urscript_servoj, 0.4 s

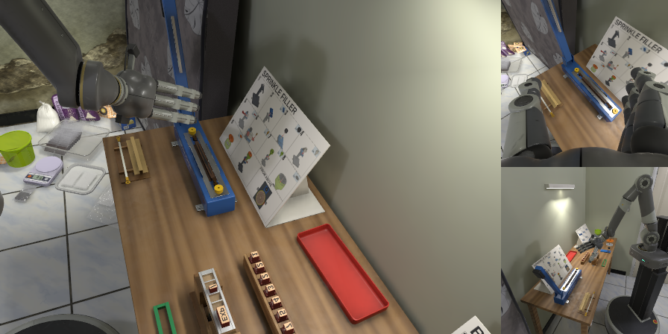R joints 32 13 2 145 117 45 -84, 551 -135 330, 81 9 -58, 13 -99 4, 152, tips 0 -92 176, 30 90 178, 0 90 178, -30 90 178. Torso joints 866. Base. Camera -84 -700 868, 67 32 -67, 48 -88 6
servoj([0.5636, 0.2313, 0.0298, 2.5284, 2.0481, 0.7794, -1.4683])
rq_move(0)
set_thumb([0.000, -0.092, 0.176])
set_index([0.030, 0.090, 0.178])
set_middle([0.000, 0.090, 0.178])
set_ring([-0.030, 0.090, 0.178])
set_torso([0.866])
set_base([0.000, 0.000, 0.0000])

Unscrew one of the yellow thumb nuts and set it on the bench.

servoj([0.5654, 0.2265, 0.0290, 2.5324, 2.0434, 0.7805, -1.4663])
set_base([0.100, 0.000, -0.0025])
